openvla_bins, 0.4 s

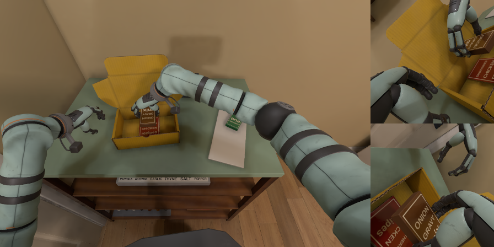R -140 -34 607, -7 44 89, -99 6 -11, 52, tips 12 7 105, 18 71 105, 4 72 105. L -292 2 545, 7 36 93, -22 92 -34, 36, tips 12 -15 104, 18 -64 105, 3 -63 105. Base. Camera 542, 1 -65 -76

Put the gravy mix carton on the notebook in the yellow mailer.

120 152 161 128 126 124 116 128 128 128 128 128 128 128 128 128 128 128 128 128 128 128 115 128 128 128 128 128 128 128 128 128 128 128 128
